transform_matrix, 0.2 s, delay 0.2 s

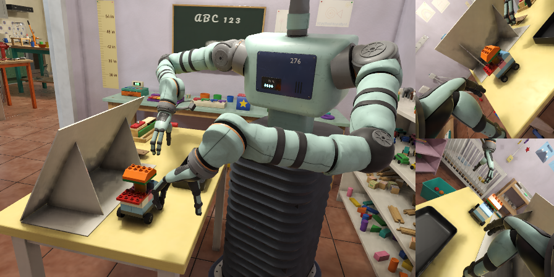R 350 -282 120, 0 0 -100, 93 36 0, 76, tips 13 -5 104, 18 84 105, 3 84 106. L 561 -8 117, 0 0 -100, -36 93 0, 75, tips 12 5 104, 18 -84 105, 4 -83 105. Base. Camera 938 341 457, -75 -57 -33, -61 79 5
right matrix: -0.358 0.934 0.000 0.350 0.934 0.358 0.001 -0.282 0.001 0.000 -1.000 0.120; gripper: 0.076; thumb: 0.013 -0.005 0.104; index: 0.018 0.084 0.105; middle: 0.003 0.084 0.106
left matrix: -0.932 -0.361 0.000 0.561 -0.361 0.932 -0.001 -0.008 0.000 -0.001 -1.000 0.117; gripper: 0.075; thumb: 0.012 0.005 0.104; index: 0.018 -0.084 0.105; middle: 0.004 -0.083 0.105
base: 0.000 0.000 0.000

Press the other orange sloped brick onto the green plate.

done
